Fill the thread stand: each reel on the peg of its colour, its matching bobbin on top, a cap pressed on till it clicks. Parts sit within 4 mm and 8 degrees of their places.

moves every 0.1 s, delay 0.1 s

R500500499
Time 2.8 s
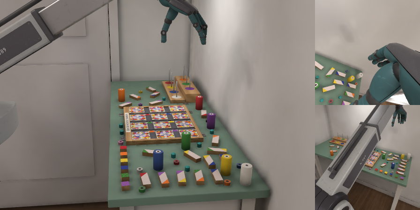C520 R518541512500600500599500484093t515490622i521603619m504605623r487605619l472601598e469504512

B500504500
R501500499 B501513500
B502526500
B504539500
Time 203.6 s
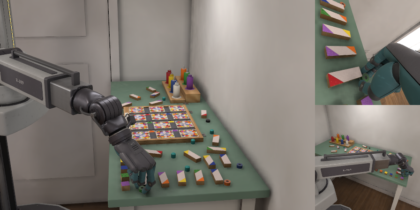C520 R490633465500600500580500440014t515533622i523561623m506562623r492529570l484530562e446581495

R504478517500499500500i500500499m500496499r499500496l500501499
R507476532500498500500t500505499
R510480542500497500500t500504499i500501500l500501501
R511487548500497500500r500500499
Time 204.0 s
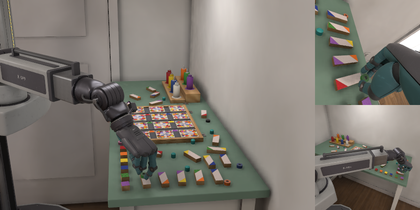C520 R491624472500600500581500442014t515533622i523562623m506563623r492529568l483531560e447575501

R512490551500497500500
R512493552501497500500
R511494551501497500500t499503499r500501500l501500502
R512494551500496500500m500497499l500500503
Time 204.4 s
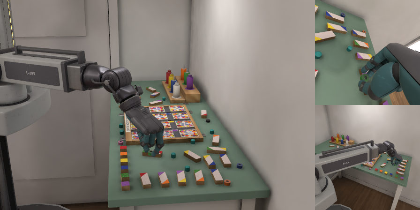C520 R497619498500600500584500446015t515533622i523562623m506562623r492529568l483531560e449570524

R512493552501496500500r500500501
R512494552501497500500l500500503
R512494551501497500500t500503499
R512494552501496500500
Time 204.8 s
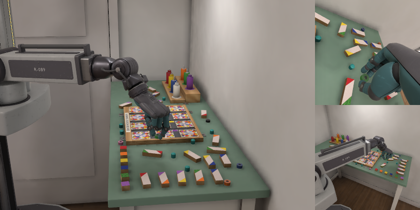C520 R501616521500600499587500450015t515533622i523562623m506562623r492529570l482531563e452568542

R511494551501496500500
R511494551501497500500
R512494551501497500500t500505499i500498500m500494499
R512494551500497500500m500494498l501501500
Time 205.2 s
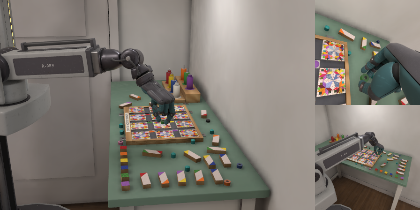C520 R506614541500600500589500454015t515532622i523562623m506562623r492529570l482531563e455566555

R512493550500497500500t500506499r500500498
R512493552501496500500t500505499m500496498
R512494551501496500500t500504499i500501500r499500500l501500501
R512494551501497500500t500503499r499500501l500500502
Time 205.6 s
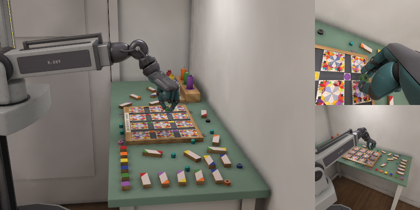C520 R511610568500600499591500459014t515532622i524561623m507562623r492530570l483531562e460563577

R512494551501497500500r499500502l500500503
R511494551501496500500m500497499r500501502l500501504
R511494550501496500500t500502499r500501502
R512493550501497500500r500501502l501501503
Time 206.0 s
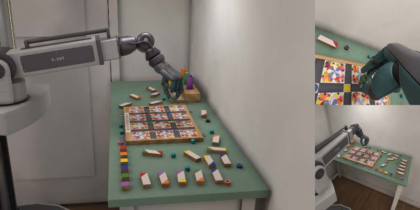C520 R515608588500600499593500463015t515532622i524562623m507562623r491530572l482531565e464562590

R512493551501497500500r500500502l501500503
R512493551501497500500
R511493551501496500500t500504499
R511493551501496500500t500505499i500499500r500500498l500501500
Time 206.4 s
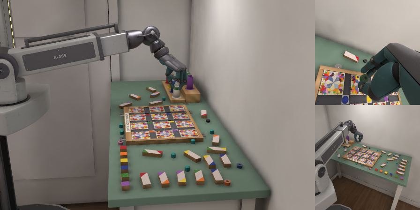C520 R521604615500600500595500468016t515531622i524562623m507562623r492531576l482531568e471558613

R512494550501497500500m499497499l500500499
R512494550501497500500r500499497
R511494551500497500500t500504499l501500499
R511493551500497500500t500503499l501500500
